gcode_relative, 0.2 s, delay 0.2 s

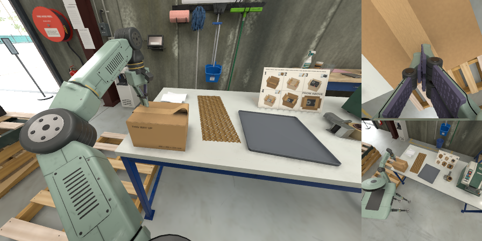R 778 38 201, -1 -7 -100, -63 77 -5, 0. Base. Head -12 35. Camera 242 -18 456, 80 -17 -57, -21 -98 0

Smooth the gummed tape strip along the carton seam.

G91 G1 X-5.1 Y-15.3 Z-0.2 A1.6 B-0.4 C-20.2 S0.0
